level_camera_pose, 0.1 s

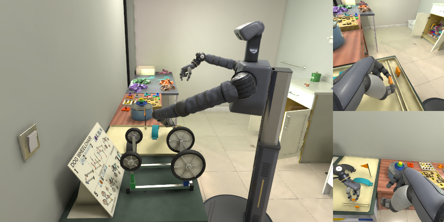R 147 353 1684, -13 87 -48, -96 0 26, 16, tips 15 25 125, 15 69 126, 6 43 74, -10 40 66, -22 39 60. L 71 675 1472, 61 80 2, 3 0 -100, 8, tips 15 -31 124, 15 -64 125, 7 -44 70, -10 -40 62, -21 -40 56. Base. Camera 1523, 0 35 94, 100 -1 0
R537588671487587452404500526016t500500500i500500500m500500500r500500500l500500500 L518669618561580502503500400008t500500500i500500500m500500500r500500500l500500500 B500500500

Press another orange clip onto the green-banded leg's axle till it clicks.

Rm500499500 L518663618561579502503500400000t502482494i503518494m500500497r500500497l500499499
